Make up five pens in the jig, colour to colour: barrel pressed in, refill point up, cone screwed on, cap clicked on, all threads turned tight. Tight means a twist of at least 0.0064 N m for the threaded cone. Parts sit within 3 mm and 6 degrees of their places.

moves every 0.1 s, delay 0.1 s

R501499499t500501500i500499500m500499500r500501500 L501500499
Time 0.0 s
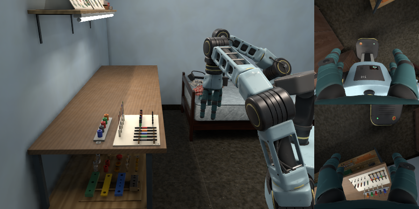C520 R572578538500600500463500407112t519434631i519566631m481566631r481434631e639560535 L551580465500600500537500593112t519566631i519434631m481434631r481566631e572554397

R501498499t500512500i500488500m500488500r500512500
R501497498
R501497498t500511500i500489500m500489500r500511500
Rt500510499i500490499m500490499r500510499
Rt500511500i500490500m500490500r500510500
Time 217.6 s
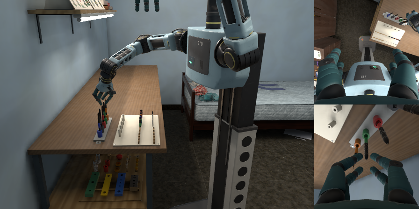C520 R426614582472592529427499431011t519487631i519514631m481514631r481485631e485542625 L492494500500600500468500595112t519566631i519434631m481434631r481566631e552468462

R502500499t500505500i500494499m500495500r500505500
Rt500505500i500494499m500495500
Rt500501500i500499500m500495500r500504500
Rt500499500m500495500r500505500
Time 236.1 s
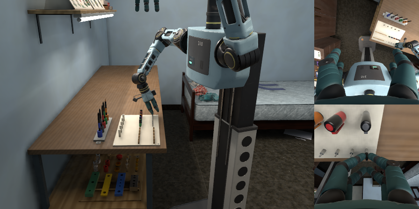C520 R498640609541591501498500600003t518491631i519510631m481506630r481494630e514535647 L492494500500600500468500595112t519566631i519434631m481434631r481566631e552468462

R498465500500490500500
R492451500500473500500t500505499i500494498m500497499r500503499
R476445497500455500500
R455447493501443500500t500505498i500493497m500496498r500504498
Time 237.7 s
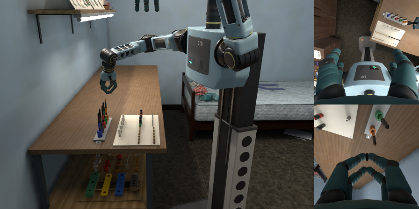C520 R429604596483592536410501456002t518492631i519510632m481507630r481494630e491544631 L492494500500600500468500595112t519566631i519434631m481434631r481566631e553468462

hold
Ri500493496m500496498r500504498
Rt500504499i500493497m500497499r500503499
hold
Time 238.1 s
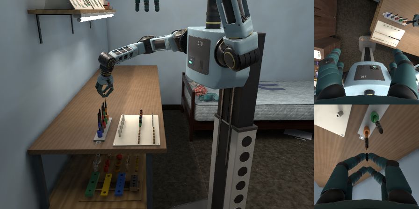C520 R426607595479591535414500449002t518492631i519510631m481507630r481494630e490545630 L492494500500600500468500595112t519566631i519434631m481434631r481566631e553468462

hold
hold
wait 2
R502499499501500500500
R503500499502500500500
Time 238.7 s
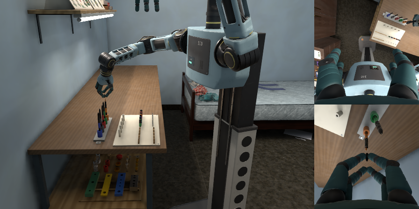C520 R426607595479591535414500449003t518491632i519510631m481507631r481494631e490545631 L492494500500600500468500595112t519566631i519434631m481434631r481566631e553468462

R503501498
R503503498502500500500
R502506499
R502509499
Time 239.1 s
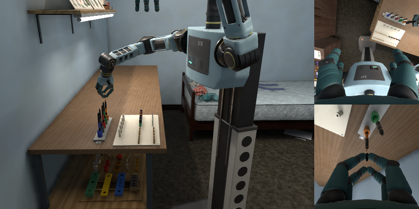C520 R427608595479591537414501449003t518491632i519510631m481507631r481494631e490545630 L492494500500600500468500595112t519566631i519434631m481434631r481566631e552468462

R501511500
R501511499
R501510499
R501509499500502500500
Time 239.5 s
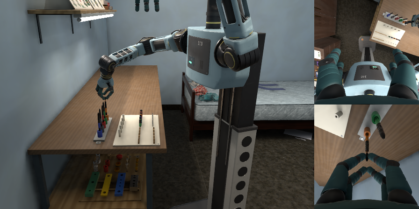C520 R427612595479591537414501449003t518491632i519510631m481507631r481494631e490546629 L492494500500600500468500595112t519566631i519434631m481434631r481566631e552468462

R502506500500514500500
R503503500500529500500
R505500500500549501500
R506499499500564501500
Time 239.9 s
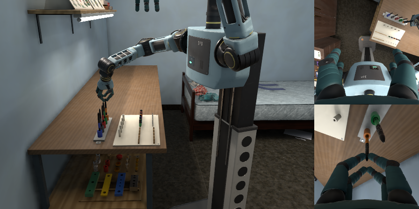C520 R427614595486591540407501464003t518491632i519510631m481507631r481494631e487548626 L492494500500600500468500595112t519566631i519434631m481434631r481566631e553468462

R506499498500574501500
R507499497500578500500
R507499496500580500500
R506499495500580500500
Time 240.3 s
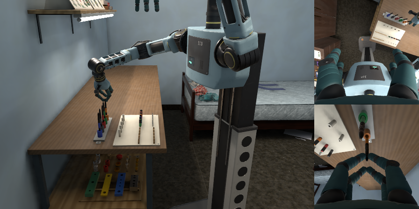C520 R429614595516591538407501537003t518491632i519510631m481507631r481494631e482552617 L492494500500600500468500595112t519566631i519434631m481434631r481566631e553468462

R505499494500580501500t500505498m500496498r500504498
R504500494501580501500i500492497r500505498
R503500494501580500500m500495498
R502500494500581500500
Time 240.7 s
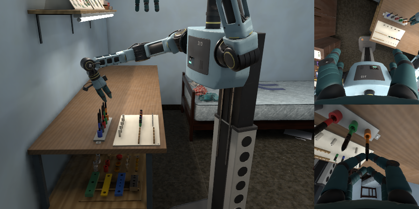C520 R431614593539591513467501594002t518492632i519510631m481507630r481494631e481554614 L492494500500600500468500595112t519566631i519434631m481434631r481566631e553468462

R501499494500581500500
R499499495500581500500
R498499495500581500500
R497499496500581500500
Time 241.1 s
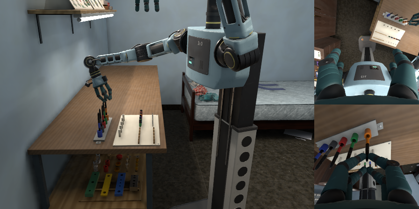C520 R430614591535591479549501587002t518492632i519510631m481507630r481494631e486555622 L492494500500600500468500595112t519566631i519434631m481434631r481566631e553468462

R496499497499581500500
R496499498499581501500
R496499499499581501500
R497499500499581501500
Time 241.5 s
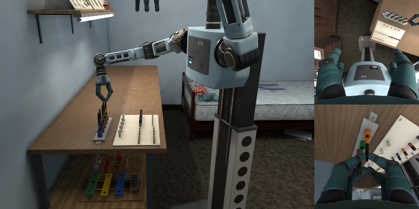C520 R428614590507592461598501521002t518492632i519510631m481507630r481494631e498550635 L492494500500600500468500595112t519566631i519434631m481434631r481566631e552468462

R497499500498580501500
R498499501498580501500
R499499501498580501500
R500499502498580501500
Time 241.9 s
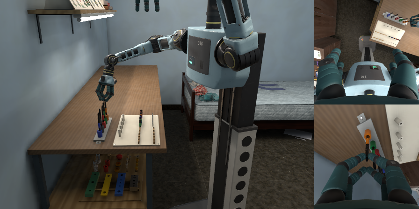C520 R426614591474592470580503440002t518492632i519510631m481507630r481494631e506542642 L492494500500600500468500595112t519566631i519434631m481434631r481566631e552468462

R500499503498581502500
R499499504499580502500
R500498504499573503500e484523486
R500498503500561503500
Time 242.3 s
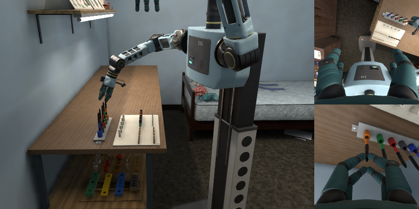C520 R426614592460592498510502401002t518492632i519510631m481507630r481494631e504545641 L492494500500600500468500595112t519566631i519434631m481434631r481566631e552468462

R501498502500542502500
hold
hold
Rt500504498i500494497m500497498r500503498
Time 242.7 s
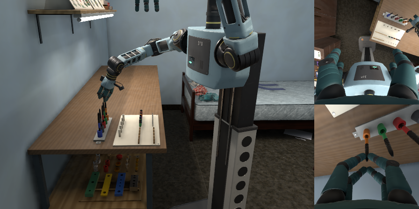C520 R425614594461591515466501406002t518492632i519510631m481507630r481494631e501549638 L492494500500600500468500595112t519566631i519434631m481434631r481566631e552468462

R501499500
hold
Rt500503499i500495498m500498499r500502499
R501499499500497500500t500501500i500498500m500499500r500501500
R501499499500492500500t500499500i500501500m500501500r500499500
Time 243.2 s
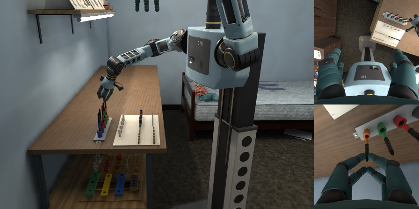C520 R425614594461591516465501406002t518492632i519510631m481507630r481494630e501550637 L492494500500600500468500595112t519566631i519434631m481434631r481566631e552468462

R501499498500481500500t500497500i500503500m500503500r500497500
R501499496501467500500t500495500i500505500m500505500r500495500
R501499494500449500500t500491499i500508499m500508500r500492500
R502499493500435500500t500494500i500504500m500507501
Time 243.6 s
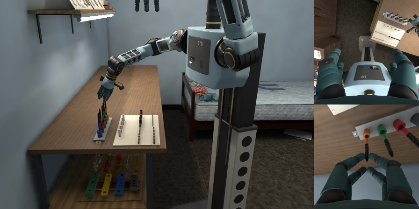C520 R425614593459591508485502401010t518488632i519514631m481510630r481490630e503546640 L492494500500600500468500595112t519566631i519434631m481434631r481566631e552468462

R502499493500426500500r500495501
R503498494500422500500
R503497495499420501500t500501499
R504497495499419501500r500499500
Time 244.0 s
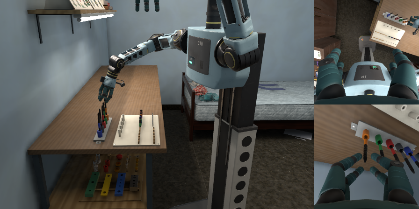C520 R426615590467592479557502418018t518483632i519517631m481516631r481484631e506542642 L492494500500600500468500595112t519566631i519434631m481434631r481566631e552468462

R505497495499419501500
R507497496499418500500
R508498497498418500500
R509498498498418500500
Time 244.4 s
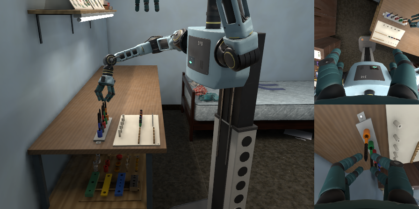C520 R428614589494592461599501488017t518484631i519517631m481516631r481484631e500549637 L492494500500600500468500595112t519566631i519434631m481434631r481566631e552468462

R509499500499418500500
R508498502500418500500
R507498503501418499500
R506498505501418499500
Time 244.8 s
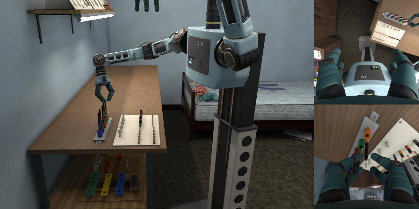C520 R430614590526591468574502567017t518484631i519517631m481516631r481484631e488555625 L492494500500600500468500595112t519566631i519434631m481434631r481566631e553468462

R504498506501418499500
R503498507501418500500
R501498507502419500500
R499498507502419500500
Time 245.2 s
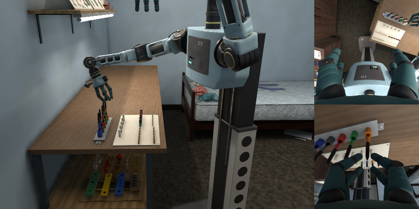C520 R432614592541591499498502600017t518484631i519517631m481516631r481484631e481554615 L492494500500600500468500595112t519566631i519434631m481434631r481566631e553468462

R497498507502419500500
R496498506501419500500
R495498504501419500500
R496499503501419499500
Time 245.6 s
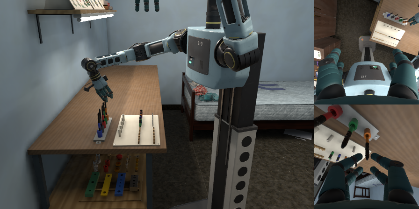C520 R430614595527591531423500564017t518484631i519517631m481516631r481484631e482552617 L492494500500600500468500595112t519566631i519434631m481434631r481566631e553468462

R495499501501419499500
R495499499501421499500
R496499498501429499500
R497499497501440499500
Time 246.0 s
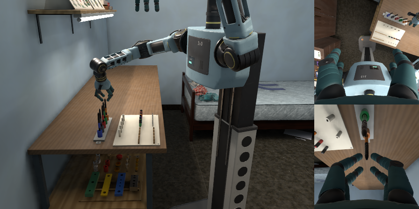C520 R427614596494591542401500485017t518484631i519517631m481516631r481484631e487548625 L492494500500600500468500595112t519566631i519434631m481434631r481566631e553468462

R499499497500459499500
hold
hold
hold
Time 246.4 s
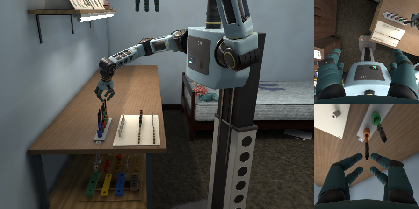C520 R426614595478591536417501445017t518484631i519517631m481516631r481484631e490546630 L492494500500600500468500595112t519566631i519434631m481434631r481566631e552468462

R501499500
hold
hold
hold
hold
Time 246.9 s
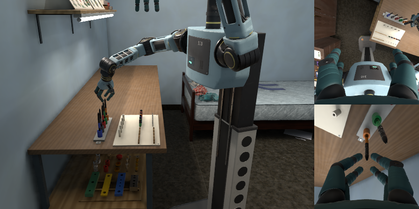C520 R426614595477591535417501444017t518484631i519517631m481516631r481484631e490546630 L492494500500600500468500595112t519566631i519434631m481434631r481566631e552468462

Rt500504500i500495500m500495500r500505500
hold
R500499500i500495500m500495500r500505500
Rt500504500i500495500m500495500r500505500
Rt500504500i500495500m500495500r500505500
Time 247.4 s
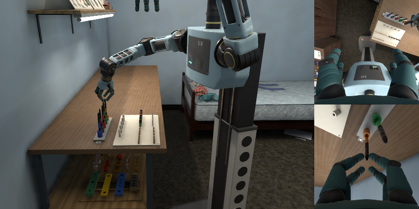C520 R426614595477591535417501444008t518488631i519512631m481511631r481489631e490546630 L492494500500600500468500595112t519566631i519434631m481434631r481566631e552468462

Rt500504500i500495500m500495500r500505500
Rt500499500i500500499m500495500r500505500
Rt500502499i500496498m500497499r500502499
Rt500504498i500492496m500494497r500505497
Ri500492497
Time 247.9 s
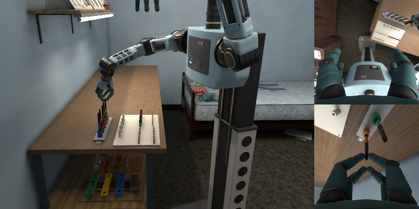C520 R426614595477591535417501444005t518489631i519510631m481507631r481493631e490546630 L492494500500600500468500595112t519566631i519434631m481434631r481566631e552468462

R502499499501508500500t500505498r500505497
R503499500501521501500r500505498
R505499500501539501500
R506499500500557501500t500504499
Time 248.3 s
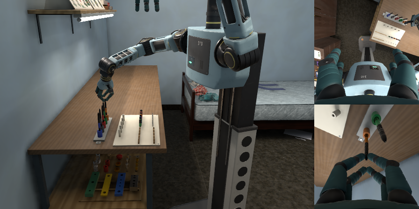C520 R426614596481591538412501453003t518490631i519509631m481506630r481493630e488548627 L492494500500600500468500595112t519566631i519434631m481434631r481566631e552468462

R507499500501570501500
R508499498501577500500
R509499497501579500500
R509499496501580500500
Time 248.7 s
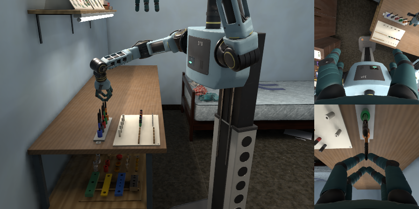C520 R428614596510591541402501522003t518490631i519509631m481506630r481493630e482551618 L492494500500600500468500595112t519566631i519434631m481434631r481566631e553468462

R508499495501580501500
R507499494502580500500
R506499493501580500500
R504500492501581500500
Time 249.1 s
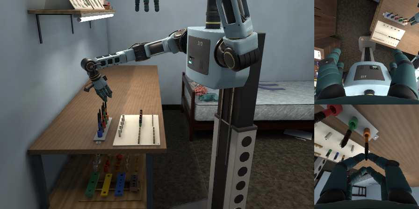C520 R431614594538590520452500588003t518490631i519509631m481506630r481493630e480553613 L492494500500600500468500595112t519566631i519434631m481434631r481566631e553468462

R502500492501581500500
R500499492501581500500
R499499493501581500500
R498499494501581500500
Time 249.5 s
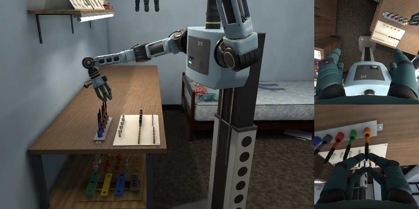C520 R431614591540591486534500594003t518490631i519509631m481506630r481493630e484555619 L492494500500600500468500595112t519566631i519434631m481434631r481566631e553468462

R496499495501581500500
R496499496500581500500
R495498497500581501500
R495498498500581501500
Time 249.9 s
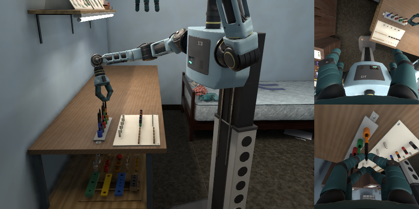C520 R429614589516591462593499536003t518490631i519509631m481506630r481493630e495553632 L492494500500600500468500595112t519566631i519434631m481434631r481566631e552468462

R495498499500581501500
R496499500499581501500
R496499501499581501500
R497499502499581501500
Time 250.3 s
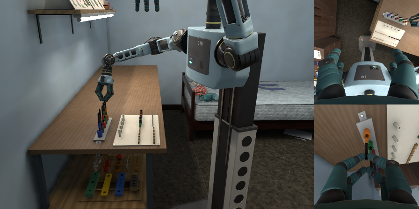C520 R426614590481592465588501453003t518490631i519509631m481506630r481493630e504544641 L492494500500600500468500595112t519566631i519434631m481434631r481566631e552468462

R498499503499580502500
R498499504499581502500
R499498505499576503500
R499498505500568503500
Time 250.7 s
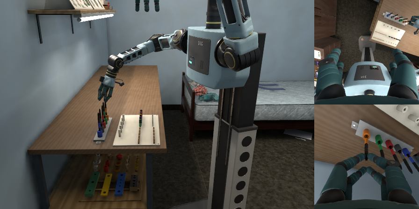C520 R425614592461592491525501403003t518490631i519509631m481506630r481493630e504545641 L492494500500600500468500595112t519566631i519434631m481434631r481566631e552468462

R500498504500552502500
R500498502500533501500
hold
Ri500495498m500496498r500504498
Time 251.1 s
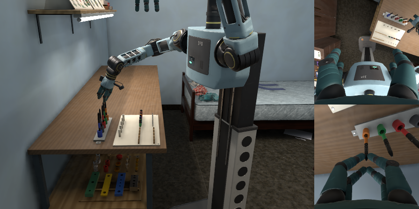C520 R424614593461591512472501404003t518490631i519509631m481506630r481493630e501550638 L492494500500600500468500595112t519566631i519434631m481434631r481566631e552468462

R502499500i500496499m500497499
hold
hold
R501499499501497500500t500502499i500497499m500498499r500502499
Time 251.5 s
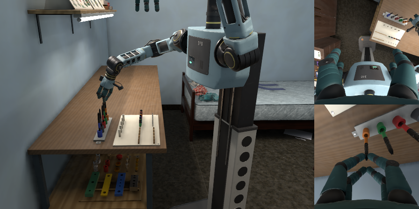C520 R424614594461591513469501405004t518490631i519510631m481506631r481493630e501550638 L492494500500600500468500595112t519566631i519434631m481434631r481566631e552468462

R501499499500492500500t500499500i500499500m500499500r500499500
R501499497500480500500t500497500i500502500m500502500r500498500
R501499496500467500500t500496500i500504500m500504500r500496500
R502499495500450500500t500494500i500507499m500509500r500493500
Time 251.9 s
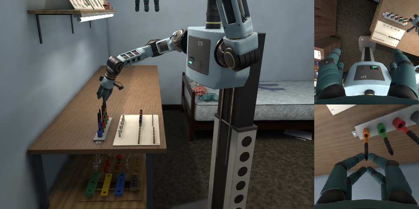C520 R424614593460591509480501402007t518488631i519511632m481507631r481491630e502548639 L492494500500600500468500595112t519566631i519434631m481434631r481566631e552468462

R502499494499436500500t500496500i500505499r500493500
R503499494499427500500m500507500
R503498495498422500500i500501500
R504498495498421501500
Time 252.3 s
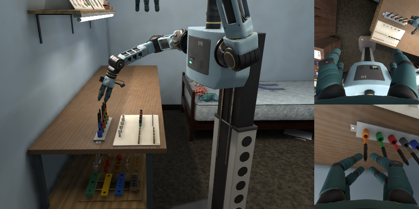C520 R425614591464592483543500410016t518483631i519516631m481515631r481485630e506543642 L492494500500600500468500595112t519566631i519434631m481434631r481566631e552468462

R505497495498420501500e487513490
R506498495498419501500
R507497496498418500500r500499501
R508497497498418500500
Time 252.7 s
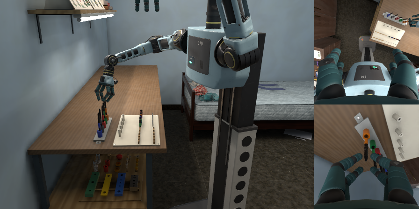C520 R427614590489592462596499470017t518483631i519516631m481517631r481484630e501548638 L492494500500600500468500595112t519566631i519434631m481434631r481566631e552468462

R509498499498419500500
R509498500498419500500
R509499502499419499500
R507498503500419499500
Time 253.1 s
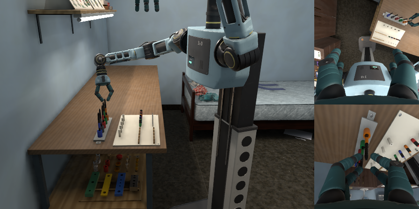C520 R429614590522591464585500552017t518483631i519516631m481517631r481483631e490554626 L492494500500600500468500595112t519566631i519434631m481434631r481566631e553468462

R506498505500419499500
R504498506500419499500
R503498507501419500500
R501498507501419500500
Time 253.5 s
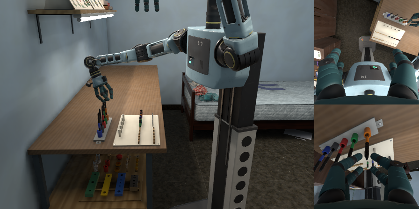C520 R431614592542590492518501598017t518483631i519516631m481517631r481483631e481554615 L492494500500600500468500595112t519566631i519434631m481434631r481566631e553468462

R499498507501419500500
R497498506500419499500
R496498505500420499500
R496499504500420499500
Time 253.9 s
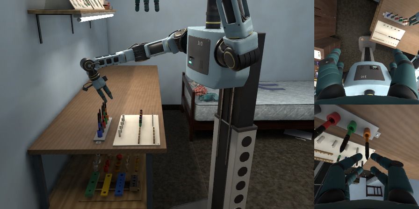C520 R430614595533590527438500578017t518483631i519516631m481517631r481483631e480552614 L492494500500600500468500595112t519566631i519434631m481434631r481566631e553468462

R495499503500420499500
R495499501500420499500
R495499499500421499500
R496499498500429499500
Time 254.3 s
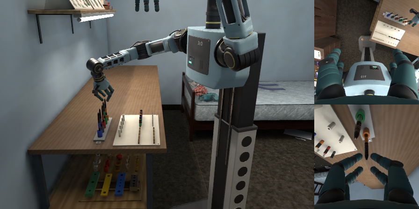C520 R428614596503590543400501505017t518483631i519516631m481517631r481483631e485549622 L492494500500600500468500595112t519566631i519434631m481434631r481566631e553468462

R498499498500441499500
R499499498500460499500
hold
hold
